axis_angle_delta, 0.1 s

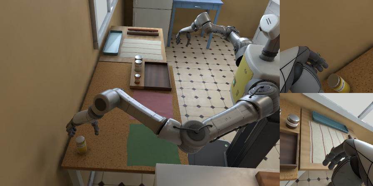R 446 -460 192, 0 0 -100, 92 -39 0, 54, tips 13 16 134, 25 85 135, 6 86 135, -11 86 132. L 830 454 152, 0 0 -100, -99 -17 0, 85, tips 10 0 134, 25 -101 136, 6 -101 135, -11 -103 131. Base. Camera 509 969 871, 12 -75 -65, -98 -20 5

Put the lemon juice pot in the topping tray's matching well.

right position: 0.1 0.0 0.0; gripper: 5.4; thumb: 0.0 0.0 0.0; ring: 0.0 0.0 0.0
left position: 2.2 0.3 -1.0; rotation: 0.29 0.24 0.93 0.3; gripper: 8.5; thumb: 0.0 -0.1 0.0; middle: 0.0 0.0 0.0; ring: 0.0 0.0 0.0
base: 0.0 0.0 0.0
